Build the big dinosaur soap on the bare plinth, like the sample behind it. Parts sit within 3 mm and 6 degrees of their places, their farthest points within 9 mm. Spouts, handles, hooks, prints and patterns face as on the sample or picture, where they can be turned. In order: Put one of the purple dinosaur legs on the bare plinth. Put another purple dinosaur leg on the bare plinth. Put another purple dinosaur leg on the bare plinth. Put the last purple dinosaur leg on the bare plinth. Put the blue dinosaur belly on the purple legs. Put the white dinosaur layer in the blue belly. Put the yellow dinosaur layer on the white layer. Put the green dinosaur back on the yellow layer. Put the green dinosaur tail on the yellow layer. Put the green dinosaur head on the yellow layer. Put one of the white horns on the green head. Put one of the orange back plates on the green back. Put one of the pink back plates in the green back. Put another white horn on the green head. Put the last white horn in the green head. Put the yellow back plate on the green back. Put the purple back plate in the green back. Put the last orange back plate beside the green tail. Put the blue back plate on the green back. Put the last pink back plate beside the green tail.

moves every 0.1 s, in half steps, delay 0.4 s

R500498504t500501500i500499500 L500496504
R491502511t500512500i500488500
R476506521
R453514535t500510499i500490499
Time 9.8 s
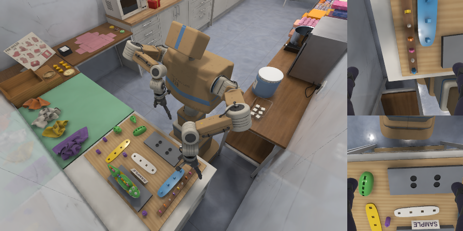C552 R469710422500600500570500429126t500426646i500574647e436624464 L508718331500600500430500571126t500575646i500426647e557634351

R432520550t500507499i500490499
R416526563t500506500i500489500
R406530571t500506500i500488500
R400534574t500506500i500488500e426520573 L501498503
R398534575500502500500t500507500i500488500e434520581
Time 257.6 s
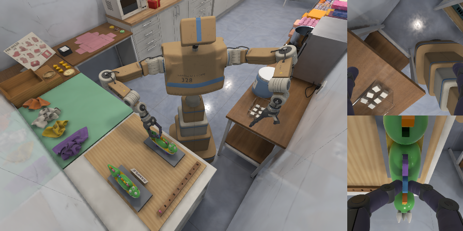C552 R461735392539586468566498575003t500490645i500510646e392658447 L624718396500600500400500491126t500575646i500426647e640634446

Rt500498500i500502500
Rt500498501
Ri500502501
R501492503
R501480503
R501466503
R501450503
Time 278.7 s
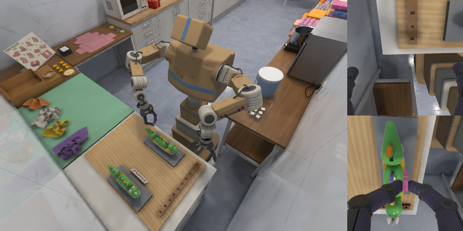C552 R453722409520597484565499576001t500491646i500509646e430646474 L528718352500600500423500564126t500575646i500426647e575634377

R498498504
hold
B506501499
B515502497
B524503496
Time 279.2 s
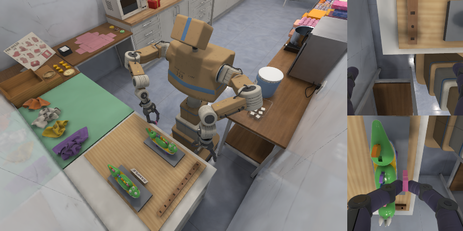C552 R456722412521597484565499576001t500491646i500509646e428646476 L528718352500600500423500564126t500575646i500426647e575634377

B527503495
B524503495
R501496507500500500500 B515502497
hold
hold
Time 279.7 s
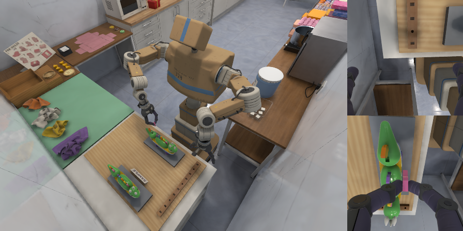C552 R453722408521597484565499576001t500491646i500509646e425646471 L525718348500600500423500564126t500575646i500426647e571634372

hold
hold
hold
R497510501 L499498502
R501522503
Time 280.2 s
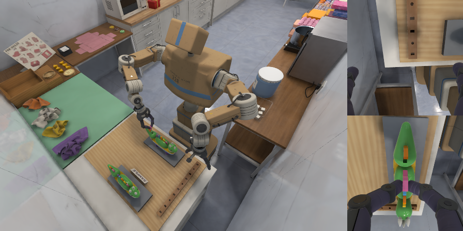C552 R448722403521597484566499575001t500491646i500509646e421646467 L520717342500600500424500565126t500575646i500426647e567634365

R501532503500500500500
R499532502
R499524502
R499514502
R501504503500502500500
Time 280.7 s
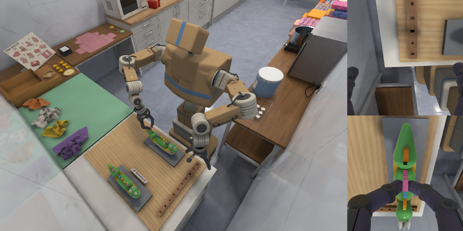C552 R448725402521597484566498575001t500491646i500509646e421648466 L520718342500600500424500565126t500575646i500426647e567634365

hold
R500498504
hold
hold
hold
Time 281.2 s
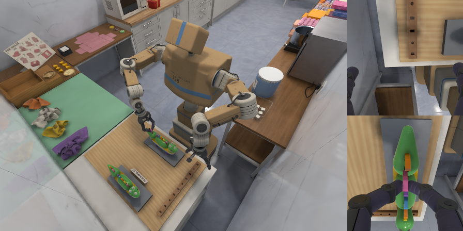C552 R448731402521597485566498575001t500491646i500509646e421651465 L520718342500600500424500565126t500575646i500426647e567634366

R501496503
hold
hold
R498496504
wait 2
R500500504
R501502507
R502506510
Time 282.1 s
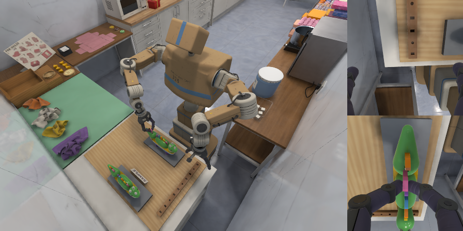C552 R448731402521597485566498575001t500491646i500509646e422651465 L520718342500600500424500565126t500575646i500426647e567634366

R501506507501500498500
R502506505
R502508505
R500508504
R498508504
R500506504
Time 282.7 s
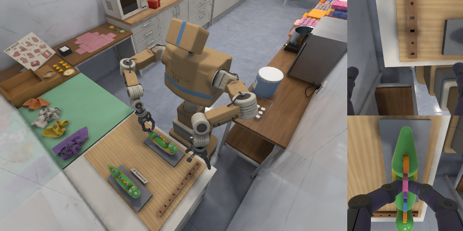C552 R448732402521597485566497575001t500491646i500509646e421652465 L520718342500600500424500565126t500575646i500426647e567634366

R500508504
R500508504
R500510504
R500508504
hold
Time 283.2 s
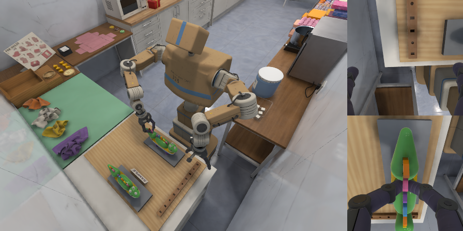C552 R448735402521597485566497575001t500491646i500509646e421654465 L520718342500600500424500565126t500575646i500426647e567634365

hold
R500498504
hold
hold
hold
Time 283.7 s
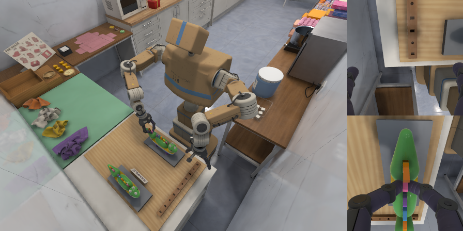C552 R448736402521597485566497575001t500491645i500509646e421655465 L520718342500600500424500565126t500575646i500426647e567634366

hold
hold
Rt500508496i500488495
R498498504t500501500i500499500
Rt500498500i500502500
Rt500496500i500504500
Rt500489500i500510500
Rt500477500i500523499
Rt500471500i500530499
Ri500523500
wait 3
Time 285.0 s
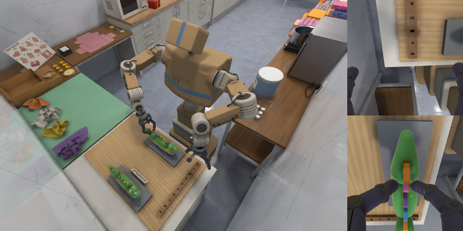C552 R448737402521597485566497575025t500478646i500520647e421655465 L520718342500600500424500565126t500575646i500426647e567634366

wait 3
R500490504
R502476505
R508464512
R516458524
R529454540
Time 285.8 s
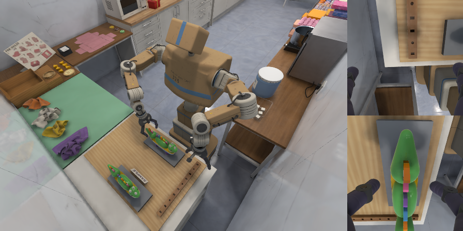C552 R448736402521597485566497575069t500457646i500543647e421655465 L520718342500600500424500565126t500575646i500426647e567634365

R544450557
R551448564500500500500e484468524
R551456564e491458522
R549462559
R538472548
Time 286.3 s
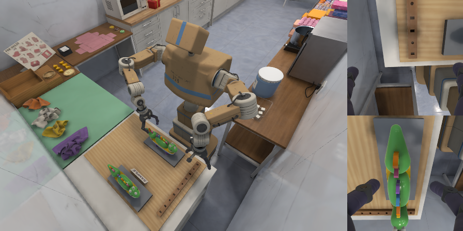C552 R451728406521597485567497575069t500457646i500543647e418650468 L520718342500600500424500565126t500575646i500426647e567634366

R527480535
R515486521
R508490512
hold
hold
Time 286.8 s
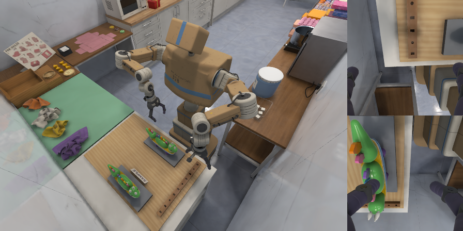C552 R464718421521597484567498574069t500457646i500543647e415642473 L520718342500600500424500565126t500575646i500426647e567634366

hold
hold
hold
hold
hold
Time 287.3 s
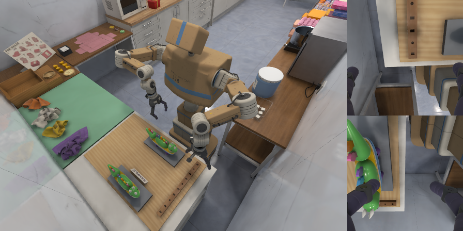C552 R466716423521597485567497575069t500457646i500543647e415641474 L520718342500600500424500565126t500575646i500426647e567634366

R500498504
hold
hold
hold
hold
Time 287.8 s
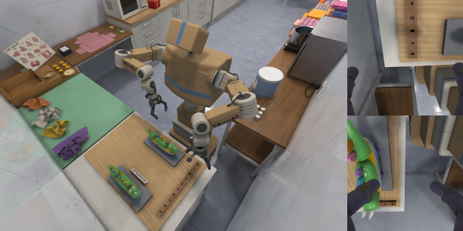C552 R466716423521597485567497575069t500457646i500543647e415641474 L520718342500600500424500565126t500575646i500426647e567634366

done
